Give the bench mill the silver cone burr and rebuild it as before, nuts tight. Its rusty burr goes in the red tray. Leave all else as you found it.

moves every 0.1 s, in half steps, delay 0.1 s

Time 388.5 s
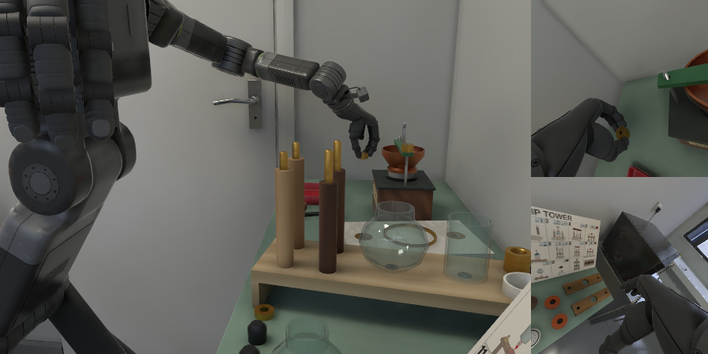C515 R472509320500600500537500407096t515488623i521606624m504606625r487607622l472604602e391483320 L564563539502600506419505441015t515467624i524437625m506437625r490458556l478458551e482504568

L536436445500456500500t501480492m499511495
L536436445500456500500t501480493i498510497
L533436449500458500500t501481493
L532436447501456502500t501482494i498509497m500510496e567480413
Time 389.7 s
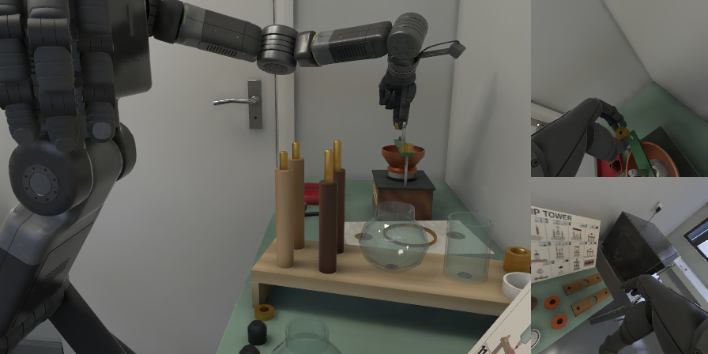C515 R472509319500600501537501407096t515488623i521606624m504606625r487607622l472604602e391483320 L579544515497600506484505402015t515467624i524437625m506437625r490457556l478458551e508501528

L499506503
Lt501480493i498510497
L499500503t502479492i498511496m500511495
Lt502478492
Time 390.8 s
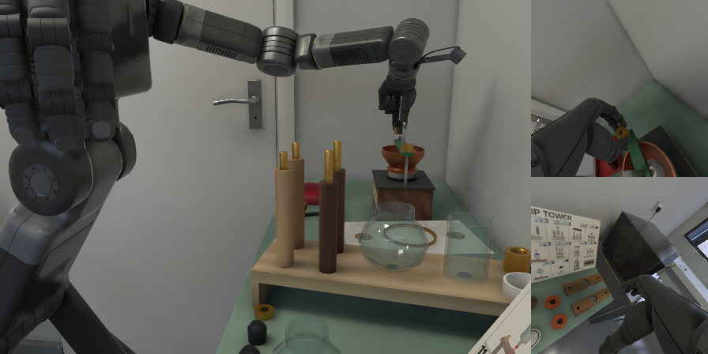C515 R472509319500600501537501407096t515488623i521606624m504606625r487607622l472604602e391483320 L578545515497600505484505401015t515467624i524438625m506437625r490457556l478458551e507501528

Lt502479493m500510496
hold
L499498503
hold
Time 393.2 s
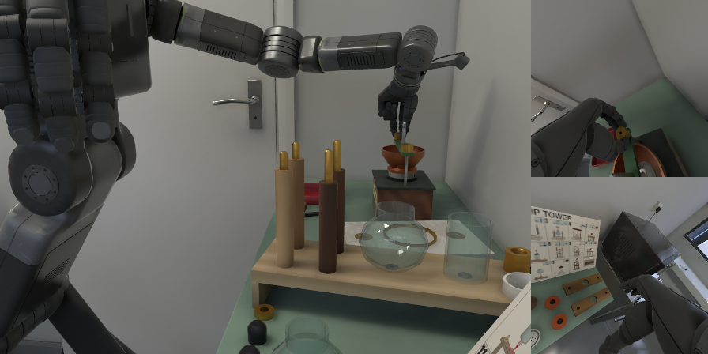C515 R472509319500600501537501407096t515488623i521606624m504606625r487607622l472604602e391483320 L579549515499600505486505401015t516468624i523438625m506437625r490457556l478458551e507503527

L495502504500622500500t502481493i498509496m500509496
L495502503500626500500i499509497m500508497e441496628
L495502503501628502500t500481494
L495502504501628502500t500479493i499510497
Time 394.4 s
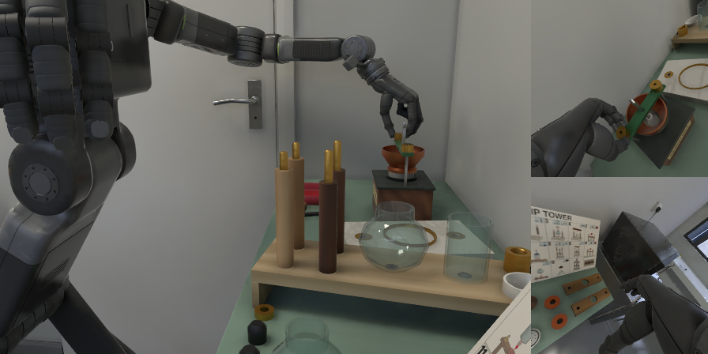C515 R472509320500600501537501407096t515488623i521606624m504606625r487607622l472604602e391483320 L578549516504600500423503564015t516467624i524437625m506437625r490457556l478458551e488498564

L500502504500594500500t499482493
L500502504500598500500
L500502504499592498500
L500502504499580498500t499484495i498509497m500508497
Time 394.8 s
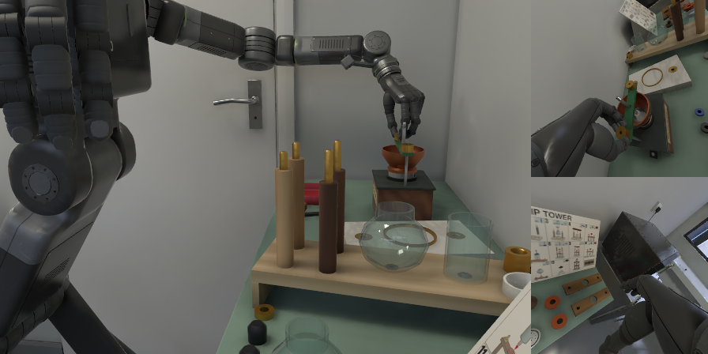C515 R472509320500600501537501407096t515488623i521606624m504606625r487607622l472604602e391483320 L578549516503600497472503596015t516467624i524437625m506437625r490457556l478458551e498499552

L499502503500556500500t500493498i499504499m500503499
L499502503500532500500t500501500i500499500m500499500
L497502504501514502500
Lt500501500i500498500m500498500
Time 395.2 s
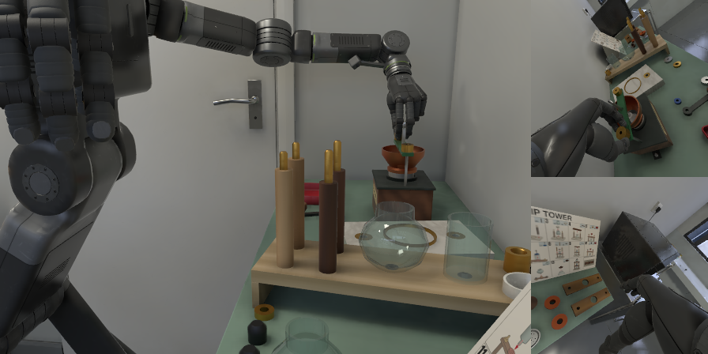C515 R472509320500600501537501407096t515488623i521606624m504606625r487607622l472604602e391483320 L578549516503600496497504600018t516469624i525436625m506435625r490457556l478458551e504496541

Lt500502500i500498500m500498500
L498500501500500500500t500505500i500495500m500496500
Lt499506500i500495500m500495500r500502504l500500503
L499498503499490498500i499497500m501495500r500501504l500501503
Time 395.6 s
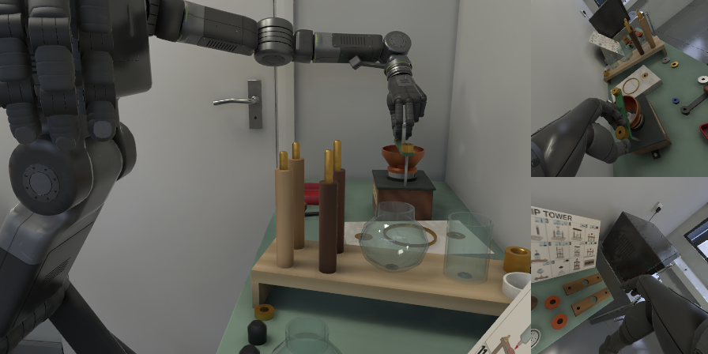C515 R472509320500600501537501407096t515488623i521606624m504606625r487607622l472604602e391483320 L578549517502600496498504600027t516473624i525431625m506431625r490458557l478458551e505496540

L499498503500468500500m500498500r500502507l501502506e466516558
L499498503500444500500t500502500l500501503
L496498502500422500500m500501500r500501505l500500503
L496498502499408498500r500500502l500500502e432504594
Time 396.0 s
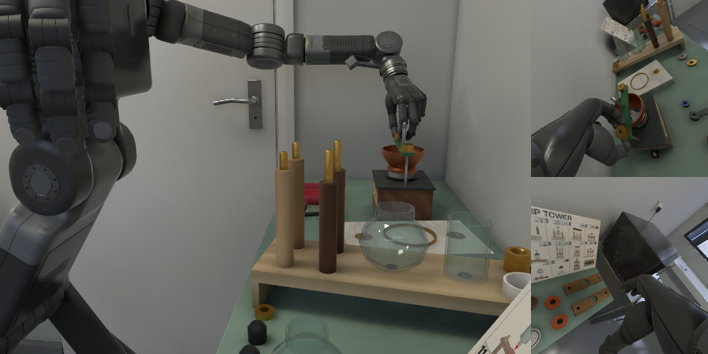C515 R472509320500600501537501407096t515488623i521606624m504606625r487607622l472604602e391483320 L578549517503600498468503595031t515476624i524430625m506429625r490460564l478460557e497499553

L497496499499406498500r500500502
L498496496497410499500
L497498495497416499500l500500501
L497500495497416499500
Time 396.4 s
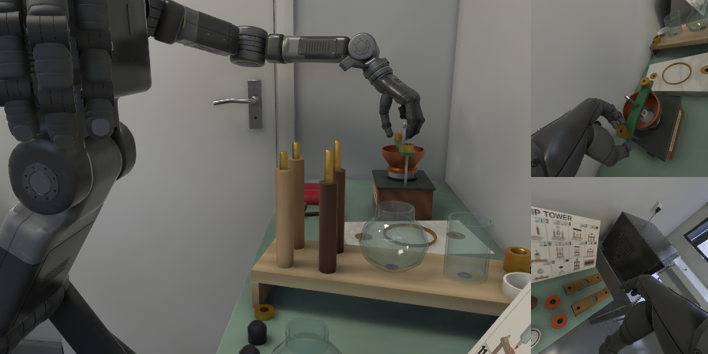C515 R472509320500600501537501407096t515488623i521606624m504606625r487607622l472604602e391483320 L578549517504600500421503561031t515476624i524430625m506430625r490460566l478460558e488497565

L500498496498416501500l500501501
L501498497500414500500
L502498499500406500500l501501501
L502498499499396498500
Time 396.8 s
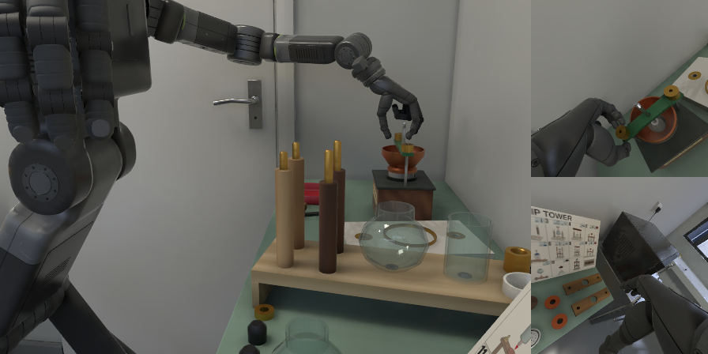C515 R472509320500600500537501407096t515488623i521606624m504606625r487607622l472604602e391483320 L578549516504600502400503509031t515476624i524430625m506430625r490460566l478461559e488497565

L504498500499386498500
L504498498500380500500
L504498498501376502500
L502498499501374502500
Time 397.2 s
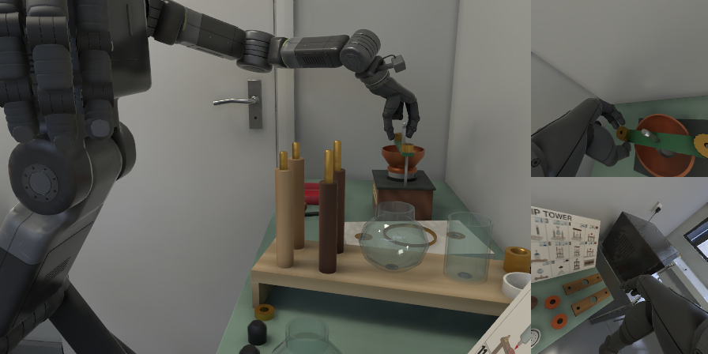C515 R472509320500600500537501407096t515488623i521606624m504606625r487607622l472604602e391483320 L578549516502600503422504438031t515476624i524430625m506430625r490460566l479461560e497502551

L500500500501376502500e560504379
L500500500501380502500
L501498502501388502500
L500498500501404502500
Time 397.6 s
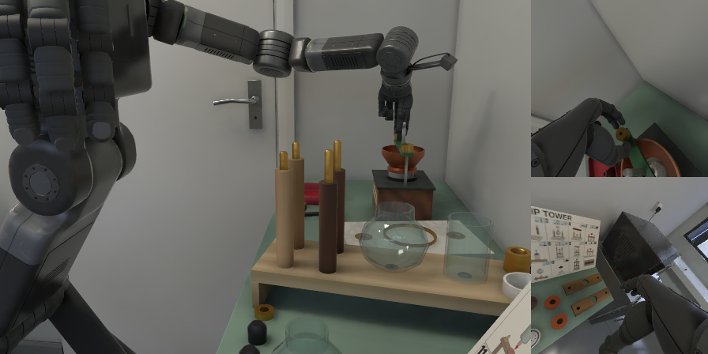C515 R472509320500600500537501407096t515488623i521606624m504606625r487607622l472604602e391483320 L579549516499600504488504401031t515476624i524430625m506430625r490460566l479461560e507502528

L498500501501428502500t500497500i500504500m500504500
L496500502500456500500t500492500m500505500
L497500504500480500500t500492500i500504500m500505500
Lt499497500i500504500m500505500
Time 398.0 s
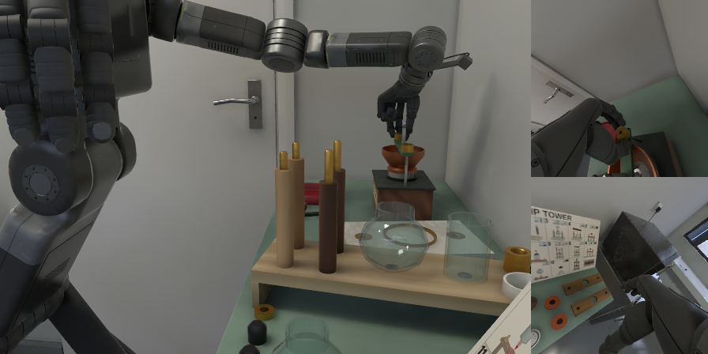C515 R472509319500600501537501407096t515488623i521606624m504606625r487607622l472604602e391483320 L579549515497600503523504403022t515471624i524434625m506434625r490460566l479461560e511498514

Lt500502500i500504500m500505500
Lt499500500i500501500m500501500
L498498501500510500500t501491498i499502499m500502498r500500498l500500498
L498498501500536500500t501486497i499504499m500503498r500500497
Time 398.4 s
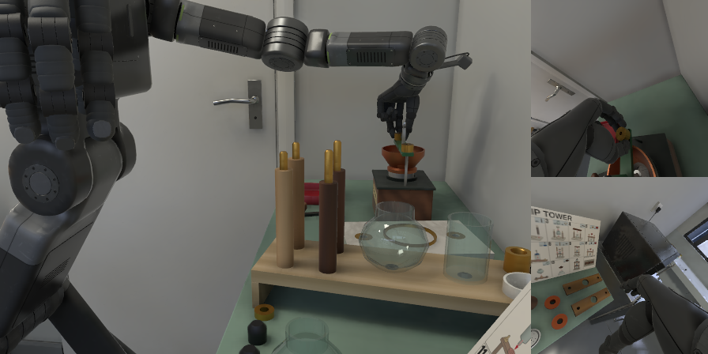C515 R472509320500600501537501407096t515488623i521606624m504606625r487607622l472604602e391483320 L579549516497600503522504402020t515471624i524436625m506437625r490460566l479461560e511498514

L498498501500566500500t501487496i499505498m500505497l501500497e480528594
L497498504500594500500t501486496i499508498m500507498r500500497l501499497
L497498504500610500500t502483494i499509497m500509497r500500497
L497498504500620500500t502480493i499510497m499510496l500500498e448502633
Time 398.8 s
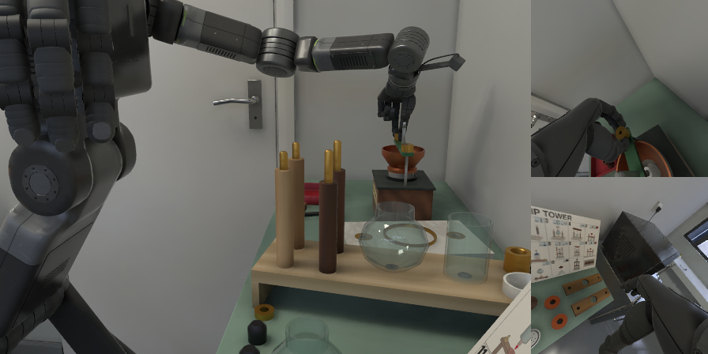C515 R472509320500600501537501407096t515488623i521606624m504606625r487607622l472604602e391483320 L578549515499600505469504405017t515468624i523436625m506437625r490460562l479460556e505503534

L497498504500624500500t503477491i499511496m499510495r500500497l500500498
L497498504498626501500t503475490i499512496m499511495l500500498
L497498504498626501500i498512496r500499497l500499498
L497496504497626499500t502476491l500499498
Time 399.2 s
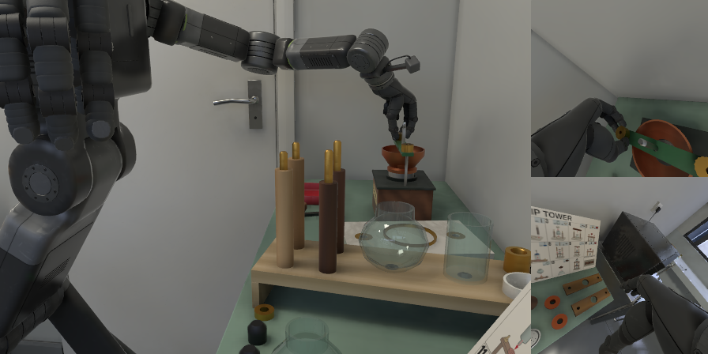C515 R472509320500600501537501407096t515488623i521606624m504606625r487607622l472604602e391483320 L578549516502600504410504457015t516467623i524436625m505438624r490460559l479460553e494501556

L499496503499620498500t501477491r500499498l500499498e453470569
L499498503499610498500
L499498503499594498500
L499498503498588501500i498514495r499499499l500499499
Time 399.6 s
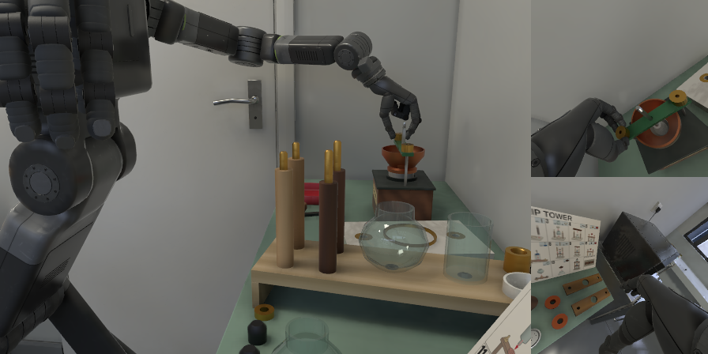C515 R472509320500600501537501407096t515488623i521606624m504606625r487607622l472604602e391483320 L578549516504600502404504527015t516467623i523436625m505438625r491459557l478459552e487497566

L502496504498584501500
L502496504500584500500
L502498504499584498500
L502498504499592498500
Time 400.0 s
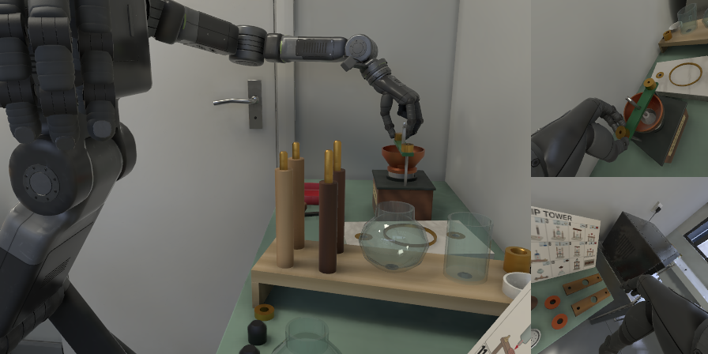C515 R472509320500600501537501407096t515488623i521606624m504606625r487607622l472604602e391483320 L578549516504600500432503573015t516467623i523436625m505438624r490458556l478458551e489497563

L501498502500596500500
L501498502500592500500
L500498500500582500500t500480492i499512496m500510496r500499500
L500496500499558498500t500491497i499505498m500504498
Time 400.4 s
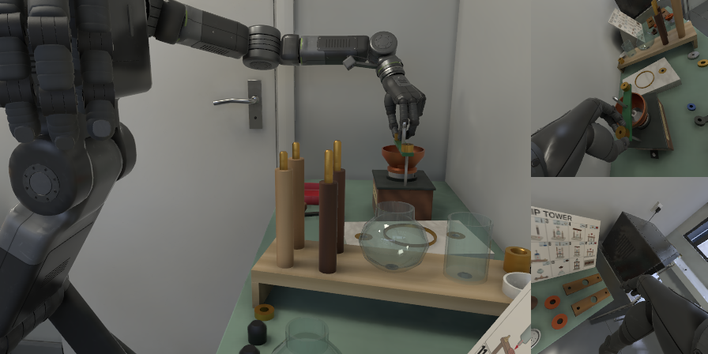C515 R472509320500600500537501407096t515488623i521606624m504606625r487607622l472604602e391483320 L578549516503600497484504599015t516467623i524436625m505438624r490458556l478458551e501498548

L498496501500532500500t501500500i500499500m500499500r500501500
L498496501500512500500t500501500r500501500
Li500498500m500498500
Lt500501500i500498500m500498500
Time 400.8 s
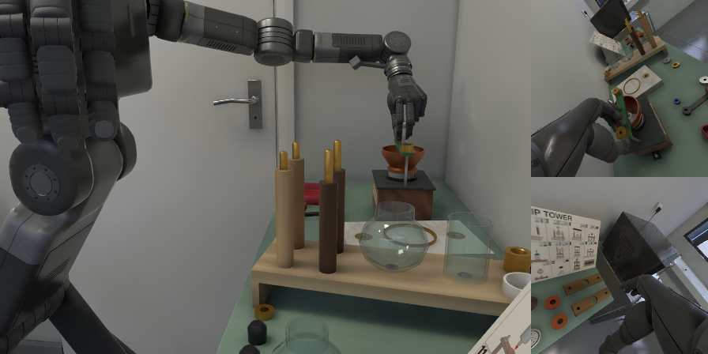C515 R472509320500600501537501407096t515488623i521606624m504606625r487607622l472604602e391483320 L578549516502600495498505600020t516470624i524434625m505436625r490459556l478458551e505495541

Lt500502500i500496500m500496500
Lt500503499i500497500m500496500
L499500503502492499500i500499500
L499500503502470499500t500503500r500501502l500501501e469512557
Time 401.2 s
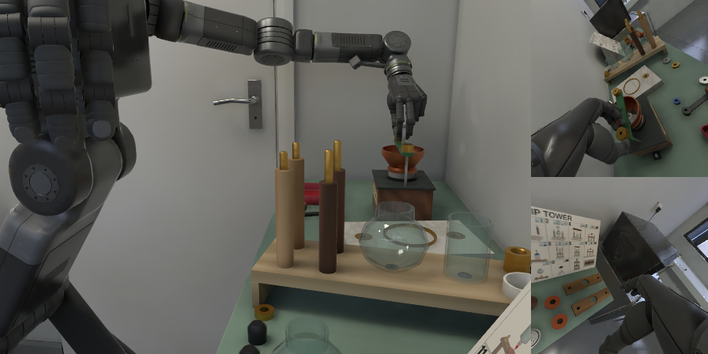C515 R472509320500600501537501407096t515488623i521606624m504606625r487607622l472604602e391483320 L578549516503600496497504600026t516473623i524431625m505432625r490459556l478458551e504496541

L497500504500446500500i500500501m501499500r500501506l501503503
L495498504500424500500t499502501l501502505
L496498502499410498500t499502501e434502593
L497498499499406498500i500499500m500499501r500500502l500500502
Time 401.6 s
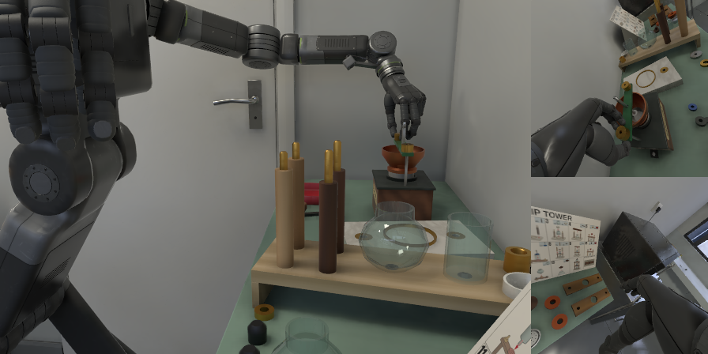C515 R472509320500600501537501407096t515488623i521606624m504606625r487607622l472604602e391483320 L578549517504600499455503589029t515475624i524431626m506431625r490460562l479461555e494498558

L496498497497412499500r500500502l500500502
L497498495497416499500r500500502
L498498496497420499500r500500502
L500498496497418499500r500500502l500500502
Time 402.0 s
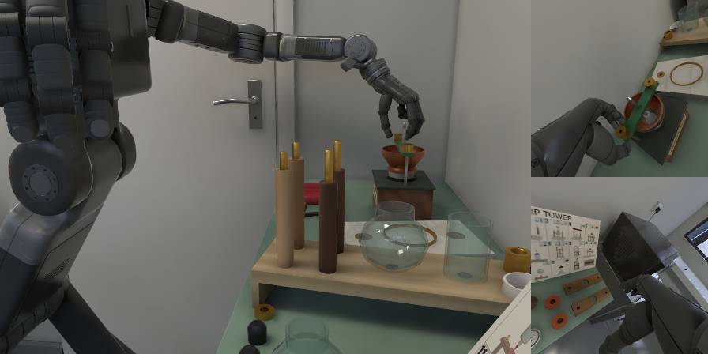C515 R472509320500600501537501407096t515488623i521606624m504606625r487607622l472604602e391483320 L578549516505600501414504552031t515476624i524430626m506430626r490460564l478461557e487495566

L501498497499418498500r500500502
L502498499499412498500
L502498499500402500500l501500501
L504496498500388500500
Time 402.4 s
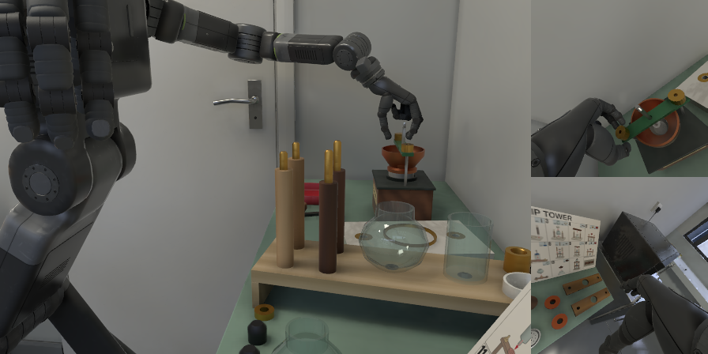C515 R472509320500600500537501407096t515488623i521606624m504606625r487607622l472604602e391483320 L578549516504600503400504497031t515476624i524430626m506430626r490460566l478461559e489496564

L504498498500380500500
L503500501502376499500
L503500501500374500500
L502500499500374500500e562510378
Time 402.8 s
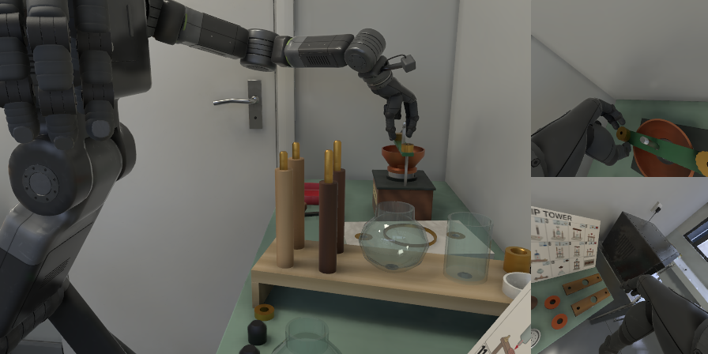C515 R472509320500600500537501407096t515488623i521606624m504606625r487607622l472604602e391483320 L578549516502600505431505428031t515476624i524430626m506430626r490460566l479461559e500501548

L500500500501380502500
L500498500501384502500
L498500501501398502500
L498500501501418502500t500497500i500504500m500503500
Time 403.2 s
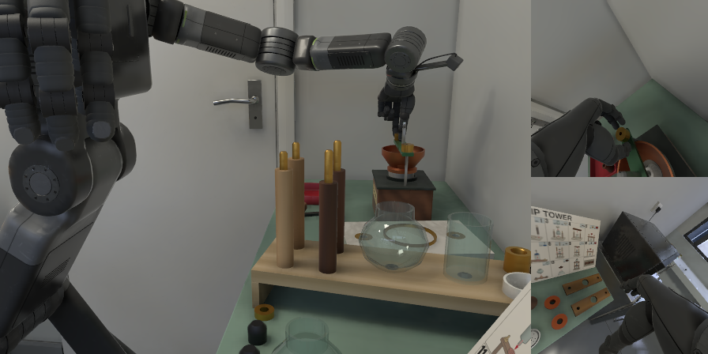C515 R472509319500600501537501407096t515488623i521606624m504606625r487607622l472604602e391483320 L579549515499600504499504400031t515476624i524430626m506430626r490460566l479461559e509500524

L496500502501448502500t500495500i500506500m500506500
L497498504500474500500t500495500i500506500
Lt500495500i500506500m500506500
L497500504t500496500i500501500
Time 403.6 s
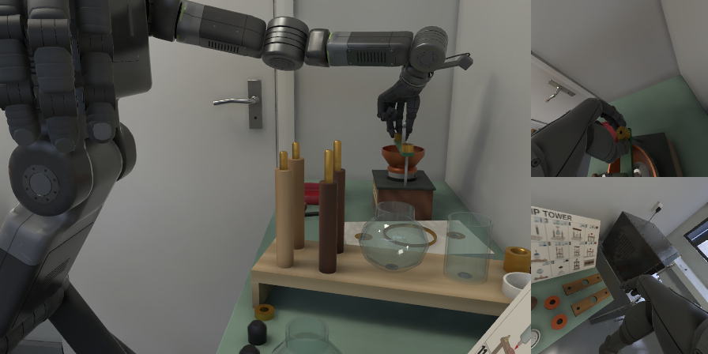C515 R472509319500600501537501407096t515488623i521606624m504606625r487607622l472604602e391483320 L579549516497600504523505403021t515472625i524436626m506436626r490460566l479461559e511497513

Lt500496499i500503499m500502499
L498500501500504500500t501486495i499508497m500506496r500500498l500500498
L499500503500526500500t502477492i498513496m500510495r500500497
L499498503500556500500t502478492l501500497e484520583
